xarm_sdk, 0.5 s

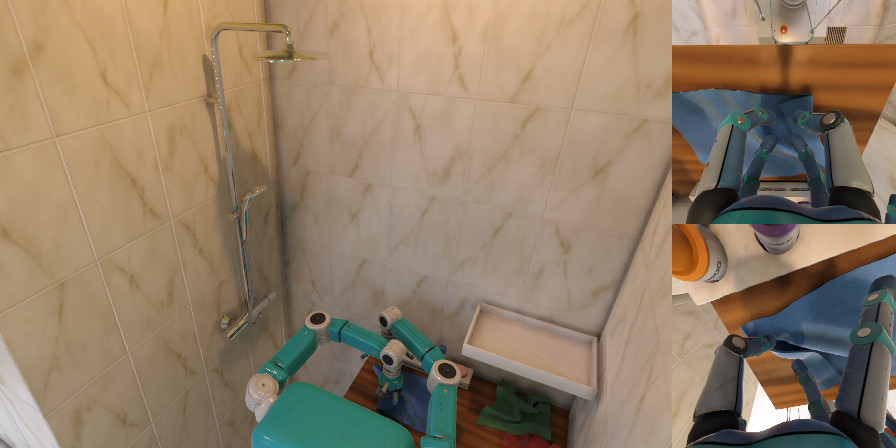R 517 31 87, 0 1 -100, -89 -46 -1, 29, tips 0 -21 123, 96 0 109, 0 22 123, -95 0 110. L 361 -44 86, 0 -1 -100, -70 71 -1, 29, tips 0 21 123, 21 0 123, 0 -21 123, -21 0 123. Base. Camera -615 -357 1357, 77 42 -49, 47 -88 0
right.set_servo_cartesian([516.6, 31.3, 86.5, -179.7, 0.5, -62.7])
right.set_gripper_position(199)
right.move_thumb(0.0, -21.3, 123.0)
right.move_index(96.1, 0.0, 108.7)
right.move_middle(0.0, 21.6, 123.4)
right.move_ring(-94.7, 0.0, 110.0)
left.set_servo_cartesian([360.7, -44.4, 85.8, -179.5, -0.2, -135.5])
left.set_gripper_position(195)
left.move_thumb(0.0, 21.3, 123.0)
left.move_index(20.9, 0.0, 123.0)
left.move_middle(0.0, -21.0, 122.9)
left.move_ring(-20.6, 0.0, 122.9)
base.move(0.0, 0.0, 0.0)

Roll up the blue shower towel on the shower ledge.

right.set_servo_cartesian([517.4, 28.8, 87.3, -179.5, 0.1, -45.9])
right.move_thumb(0.0, -21.4, 123.0)
right.move_index(95.3, 0.0, 109.4)
right.move_middle(0.0, 21.4, 123.4)
right.move_ring(-97.1, 0.0, 107.6)
left.set_gripper_position(197)
left.move_thumb(0.0, 21.1, 122.8)
left.move_index(21.4, 0.0, 122.8)
left.move_middle(0.0, -21.3, 123.0)
left.move_ring(-20.9, 0.0, 123.0)
